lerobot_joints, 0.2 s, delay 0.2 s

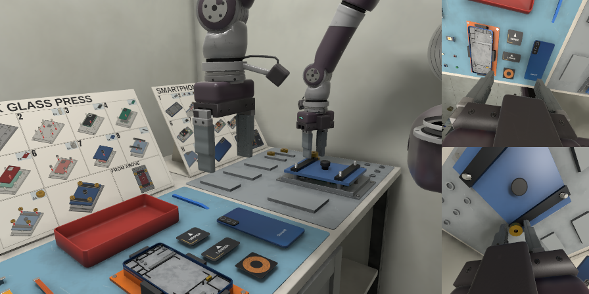R joints -5 22 45 86 0 27 -149, 437 -157 62, 1 0 -100, 45 89 1, 36. L joints 21 20 6 122 0 32 -20, 369 308 175, 1 0 -100, 2 -100 0, 88. Torso joints 802. Base. Camera 38 686 322, 65 -72 -25, -75 -66 -4
{"right_j1.pos": -4.7, "right_j2.pos": 22.0, "right_j3.pos": 44.6, "right_j4.pos": 85.9, "right_j5.pos": 0.3, "right_j6.pos": 26.8, "right_j7.pos": -148.6, "right_grip.pos": 38, "left_j1.pos": 21.2, "left_j2.pos": 19.5, "left_j3.pos": 6.3, "left_j4.pos": 121.9, "left_j5.pos": 0.4, "left_j6.pos": 31.7, "left_j7.pos": -20.5, "left_grip.pos": 94, "t1.pos": 802.5, "forward.pos": 0.0, "left.pos": 0.0, "turn_left.pos": 0.0}

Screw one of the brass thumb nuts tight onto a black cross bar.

{"right_j1.pos": -4.8, "right_j2.pos": 22.0, "right_j3.pos": 44.6, "right_j4.pos": 85.9, "right_j5.pos": 0.2, "right_j6.pos": 27.0, "right_j7.pos": -148.5, "right_grip.pos": 17, "left_j1.pos": 21.2, "left_j2.pos": 19.5, "left_j3.pos": 6.3, "left_j4.pos": 121.9, "left_j5.pos": 0.4, "left_j6.pos": 31.7, "left_j7.pos": -20.5, "left_grip.pos": 94, "t1.pos": 802.5, "forward.pos": 0.1, "left.pos": -0.2, "turn_left.pos": 0.0}
